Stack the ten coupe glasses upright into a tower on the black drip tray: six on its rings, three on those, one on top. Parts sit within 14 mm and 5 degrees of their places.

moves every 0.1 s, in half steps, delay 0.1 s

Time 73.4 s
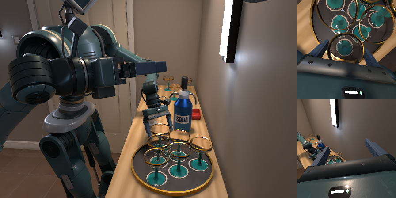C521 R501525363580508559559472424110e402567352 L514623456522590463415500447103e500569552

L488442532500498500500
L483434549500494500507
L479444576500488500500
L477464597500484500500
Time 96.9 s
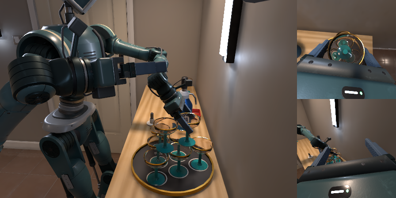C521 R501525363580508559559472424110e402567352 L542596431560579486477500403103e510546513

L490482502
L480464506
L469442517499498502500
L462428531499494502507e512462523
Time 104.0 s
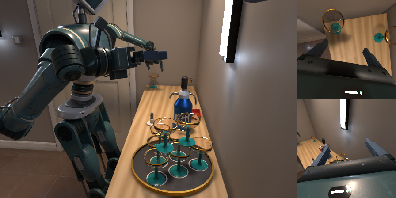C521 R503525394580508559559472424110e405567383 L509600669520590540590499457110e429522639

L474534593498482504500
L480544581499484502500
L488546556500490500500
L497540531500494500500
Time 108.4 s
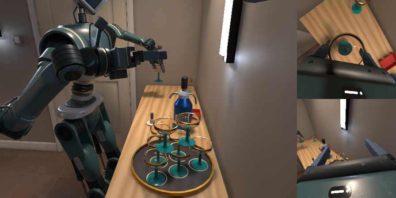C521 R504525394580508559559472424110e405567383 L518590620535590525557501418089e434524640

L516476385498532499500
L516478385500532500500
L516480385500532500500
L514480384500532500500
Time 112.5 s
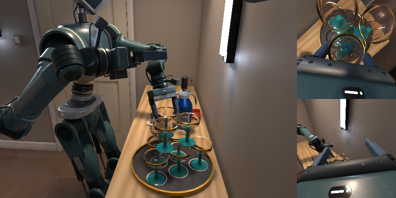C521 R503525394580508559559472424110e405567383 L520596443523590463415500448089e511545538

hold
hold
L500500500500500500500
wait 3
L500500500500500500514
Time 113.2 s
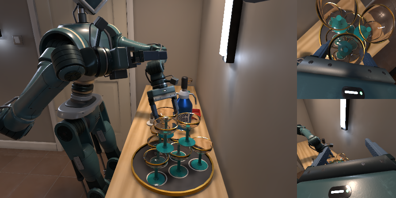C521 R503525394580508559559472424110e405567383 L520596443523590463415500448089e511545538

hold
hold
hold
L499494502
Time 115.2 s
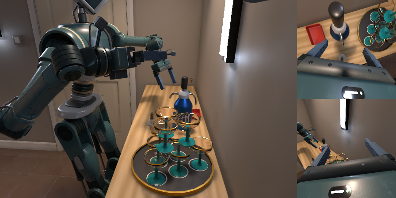C521 R503525394580508559559472424110e405567383 L527582514538589476447500415110e506538602

L530512610500476500500
L531512608502476501500
L531512608502474501500
L530512610501474498500
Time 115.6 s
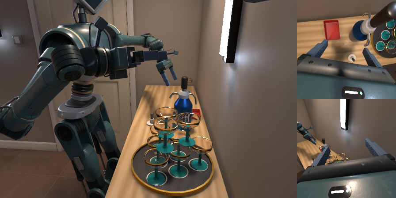C521 R503525394580508559559472424110e405567383 L533585537541590484463500407110e492537618

L533512609501474498500
L533514609501474498500
L533514609500474500500
L531514608500474500500
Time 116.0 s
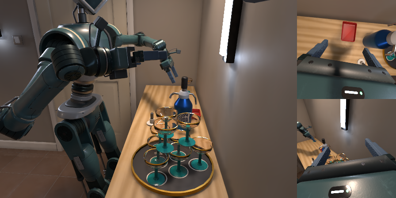C521 R503525394580508559559472424110e405567383 L540588561545589492482501402110e478536629

L531512608500474500500
L531512608501474498500
L530512610501476498500
L530514610500476500500
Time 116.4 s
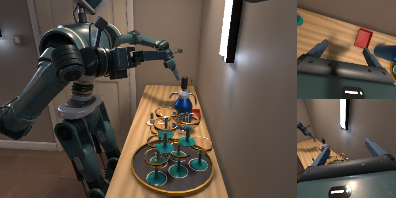C521 R503525394580508559559472424110e405567383 L547590584546589501500501400110e468533635

L531514608500476500500
L531514608501476498500
L531516608501476498500
L531516608500476500500
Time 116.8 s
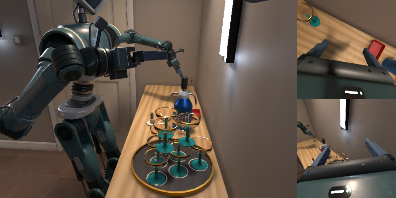C521 R503525394580508559559472424110e405567383 L553593607546589508518500402110e463532636

L531516608502476501500
L529516607503476499500
L530518605501478498500
L531522603500480500500e522502494
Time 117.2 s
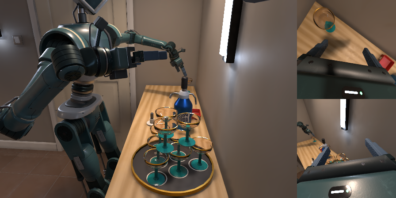C521 R503525394580508559559472424110e405567383 L560597630544588516535500406110e464533636

L533528602500480500500
L534532596501480498500
L532548586501482498500
L528552569501484498500
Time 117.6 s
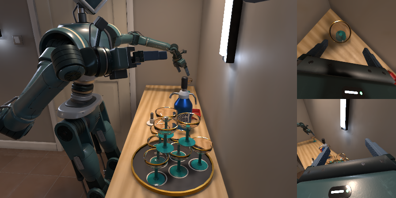C521 R503525394580508559559472424110e405567383 L567604651541588522548500412110e472536632

L523550543500490500500
L515542520502494501500
L508526506
L504512502
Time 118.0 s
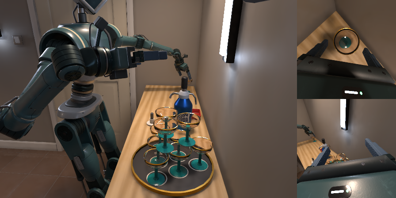C521 R504525394580508559559472424110e405567383 L570613657540588525552500415110e479541628

L500504500
hold
hold
L510520507
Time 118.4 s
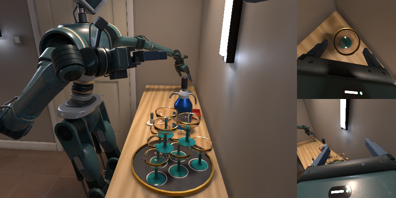C521 R503525394580508559559472424110e405567383 L570613657540588525552501415110e479541628

L523540512498500499500
L529550513
L525548513500500500492
L516532509
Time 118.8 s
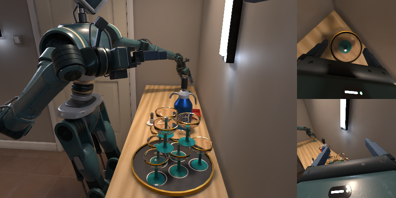C521 R504525394580508559559472424110e405567383 L575622660540588524552500415108e488548620

L507516505
L501506503
hold
hold
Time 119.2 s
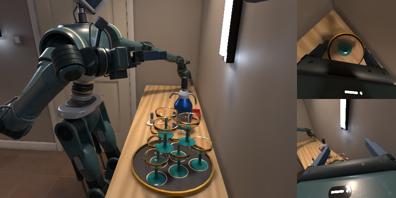C521 R503525394580508559559472424110e405567383 L576625660540588525552500415102e490551617

L500498500500500500483
hold
hold
hold
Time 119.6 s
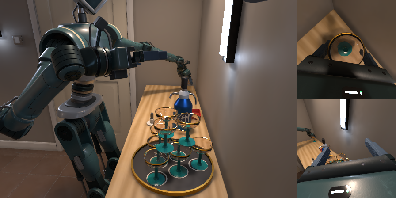C521 R503525394580508559559472424110e405567383 L576625661540588525552500415092e490551617

hold
hold
L502480501
L502458496500502500500
L495434482500504500500
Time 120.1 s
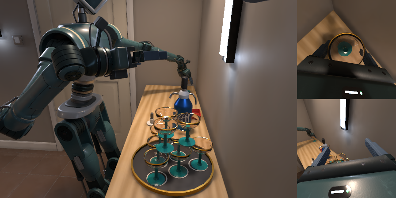C521 R504525394580508559559472424110e405567383 L577621660540588524552500415091e489548619

L488420464500508500500
L479422438500512500500
L475432419500514500500
L471444406500516500500
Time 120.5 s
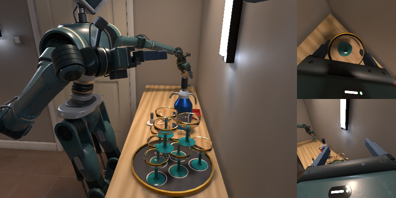C521 R503525394580508559559472424110e405567383 L573605648542588522545500411091e477538630

L471452402498518499500
L470458399498520499500
L469460397500520500500
L470462395500520500500
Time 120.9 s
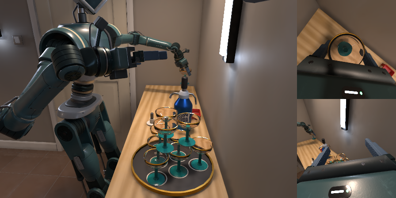C521 R504525394580508559559472424110e405567383 L566596627545588516532500405091e469534634

L470462395499520502500
L469464397499520502500
L469464397498520499500
L470466395498522499500
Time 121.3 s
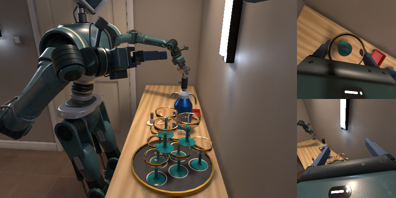C521 R504525394580508559559472424110e405567383 L560589608546588510520501402091e468533635

L468464394500522500500e515492496
L468466394499522502500e520492494
L470466395500522500500e527498488
L470468395500522500500e532502486
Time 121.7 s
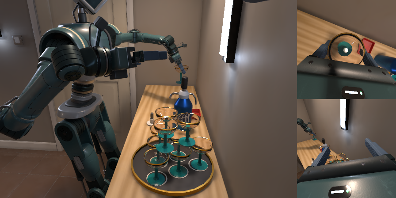C521 R504525394580508559559472424110e405567383 L552581583547588501502500400091e472532633

L468468394500524500500e539496482
L468468394499524502500
L468468394499522502500
L468468394498522499500
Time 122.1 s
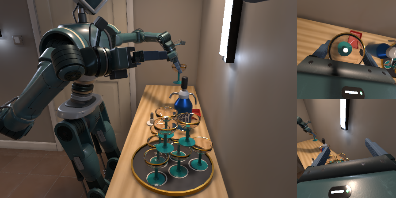C521 R503525394580508559559472424110e405567383 L546575560546588494485500401091e482531627

L467468396498524499500
L467468396500524500500
L470468395500522500500e565488443
L471470393500522500500e564486434
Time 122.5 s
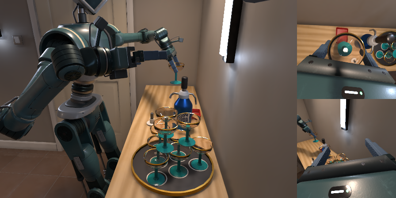C521 R504525394580508559559472424110e405567383 L539568538545588486469500405091e494530617

L472472391498522499500e559484430
L473474392498522499500e557484420
L476474391500524500500e553480414
L481474391500524500500
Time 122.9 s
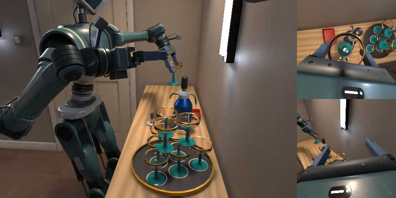C521 R504525394580508559559472424110e405567383 L533562515542588478453500411091e507526600

L481476389499522502500
L485478391498522499500
L486478389498522499500
L488480390500520500500
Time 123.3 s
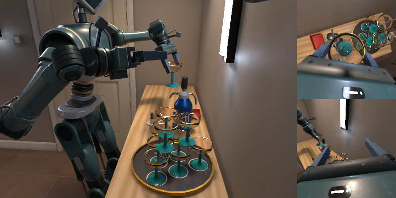C521 R504525394580508559559472424110e405567383 L530558491538588472440500420091e515523580

L490480390500520500500
L490482389498520499500
L491482387498520499500
L493482388500520500500
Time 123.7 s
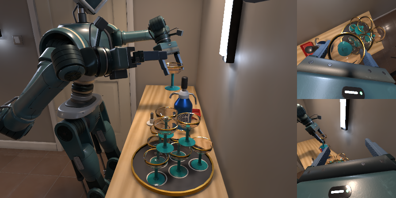C521 R504525394580508559559472424110e405567383 L528554467533588467429500430091e516521559

L494486390500520500500
L495492388498518499500
L494498390498518499500
L495514397498516499500
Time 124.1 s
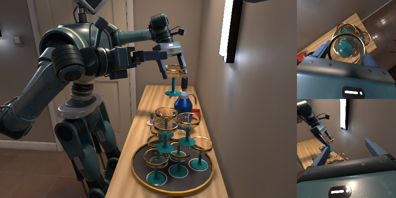C521 R504525394580508559559472424110e405567383 L527552444528589463420500441091e512519537

L496530411498514499500
L497542442498512499500
L499544473
L502532495500502500500
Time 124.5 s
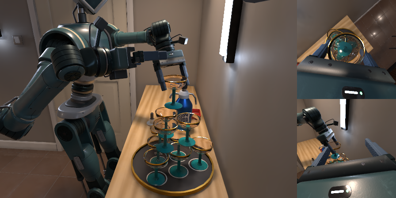C521 R503525394580508559559472424110e405567383 L526560430525588460415500447091e507523526

L502518501500502500500
L502506501
hold
hold
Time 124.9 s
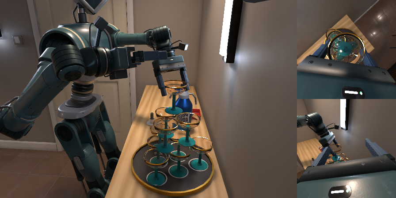C521 R504525394580508559559472424110e405567383 L526562430524588460414500448091e508525526

hold
L499512502
L499524502
L499530502
L499528502
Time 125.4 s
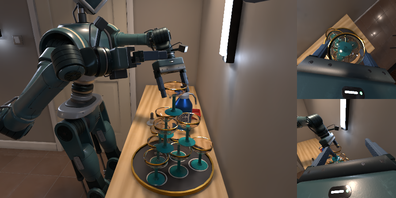C521 R504525394580508559559472424110e405567383 L526566430524588460415500448091e508527527

L500518500
L500508500
hold
hold
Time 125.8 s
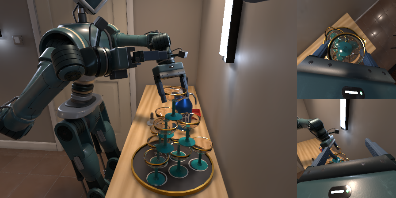C521 R504525394580508559559472424110e405567383 L526569430524588460415500448091e508528527

hold
L500500500
L500502500
hold
hold
L500504500500500500512
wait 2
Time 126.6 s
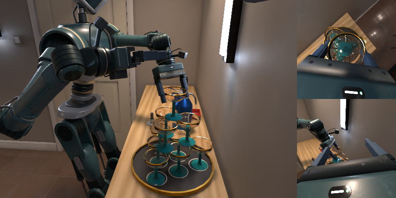C521 R503525394580508559559472424110e405567383 L526570430524588460415500448102e508528527

hold
L497488503
L493470510
L489454526
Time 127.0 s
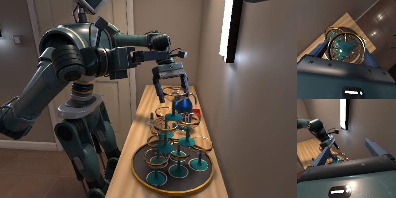C521 R504525394580508559559472424110e405567383 L525567431524588460415500448103e508527528

L483442547
L479448572500500500507
L477462592
L476478603
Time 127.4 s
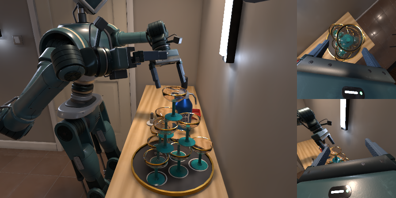C521 R503525394580508559559472424110e405567383 L521557445525588459415500448110e513522541

L477486606
L480494594
L484498576
L488500552
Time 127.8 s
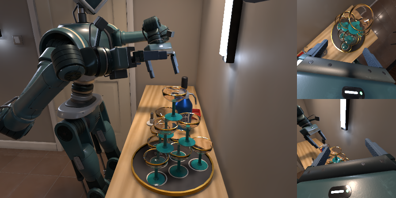C521 R503525394580508559559472424110e405567383 L517555465525588459415500448110e516522559

L494500528
L498500510
hold
hold
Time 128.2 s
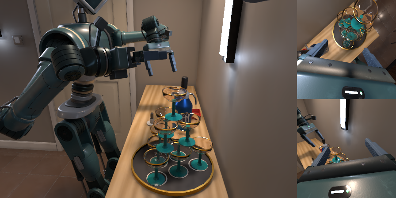C521 R503525394580508559559472424110e405567383 L516555468524588459415500448110e516522562

hold
hold
hold
hold
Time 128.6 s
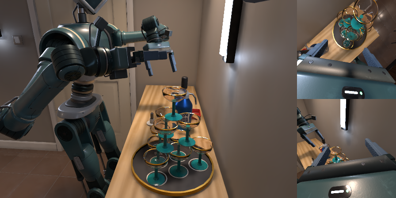C521 R503525394580508559559472424110e405567383 L516555468524588460415500448110e516522562

hold
hold
hold
hold
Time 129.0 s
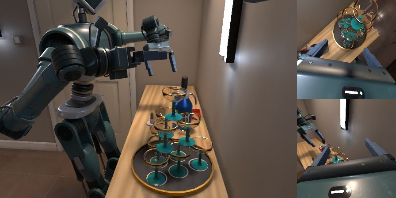C521 R503525394580508559559472424110e405567383 L516555468524588460415500448110e516522562

done
